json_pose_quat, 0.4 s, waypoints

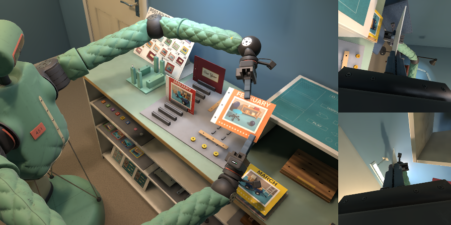R 976 5 1039, 35 74 57, 30 49 -82, 2. L 947 144 1112, 6 -87 -49, -30 -49 82, 1. Base. Camera 822 -704 1758, -14 73 -67, 98 20 1
{"right": {"position": [0.976, 0.005, 1.039], "rotation": [0.858, -0.456, 0.087, -0.222], "gripper": 0.002}, "left": {"position": [0.947, 0.144, 1.112], "rotation": [0.492, 0.856, -0.119, 0.102], "gripper": 0.001}, "base": [0.000, 0.000, 0.000]}

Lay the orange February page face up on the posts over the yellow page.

{"right": {"position": [0.975, 0.005, 1.040], "rotation": [0.857, -0.454, 0.089, -0.226], "gripper": 0.000}, "left": {"position": [0.947, 0.145, 1.113], "rotation": [0.489, 0.858, -0.121, 0.104], "gripper": 0.031}}
